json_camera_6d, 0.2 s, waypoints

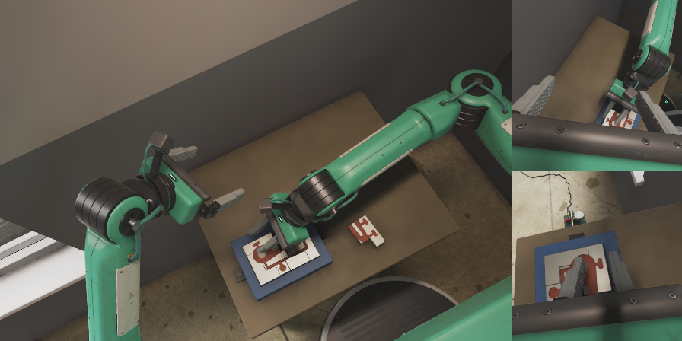R 8 159 917, -57 55 61, -39 -83 39, 33. L -75 5 703, 56 -23 80, 71 62 -33, 110. Camera 981, -10 -38 -92
{"right": {"position": [0.008, 0.159, 0.917], "rotation": [-0.721, 0.014, -0.693, -0.393, -0.833, 0.391], "gripper": 0.033}, "left": {"position": [-0.075, 0.005, 0.703], "rotation": [0.419, -0.752, -0.509, 0.715, 0.619, -0.326], "gripper": 0.110}}

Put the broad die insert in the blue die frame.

{"right": {"position": [0.022, 0.157, 0.916], "rotation": [-0.765, -0.062, -0.642, -0.261, -0.881, 0.395], "gripper": 0.066}, "left": {"position": [-0.075, 0.005, 0.703], "rotation": [0.420, -0.752, -0.508, 0.715, 0.619, -0.325], "gripper": 0.110}}
